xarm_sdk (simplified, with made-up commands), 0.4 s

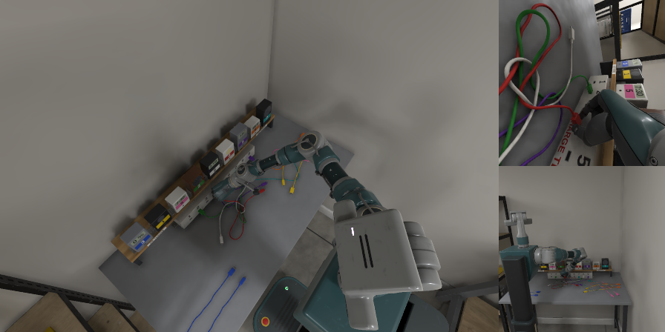R 634 -133 39, 60 1 -80, -4 100 -2, 3, tips 19 34 124, 16 60 126, 7 45 62, -10 43 56, -22 42 51. Base. Camera 173 202 1119, 34 -43 -83, -79 -62 0
arm.set_servo_cartesian([634.2, -133.0, 38.6, -178.5, 36.9, -177.1])
arm.set_gripper_position(28)
arm.move_thumb(18.8, 34.3, 123.8)
arm.move_index(16.0, 60.1, 125.9)
arm.move_middle(6.7, 44.8, 62.3)
arm.move_ring(-10.3, 43.1, 55.7)
arm.move_little(-22.2, 41.7, 50.7)
base.move(0.0, 0.0, 0.0)

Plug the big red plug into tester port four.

arm.set_servo_cartesian([635.6, -131.8, 38.8, -179.4, 37.0, -179.4])
arm.set_gripper_position(0)
arm.move_thumb(20.1, 67.4, 107.7)
arm.move_index(23.1, 24.0, 106.4)
arm.move_middle(6.7, 44.9, 62.2)
arm.move_ring(-10.4, 43.2, 55.3)
arm.move_little(-21.5, 40.9, 51.5)
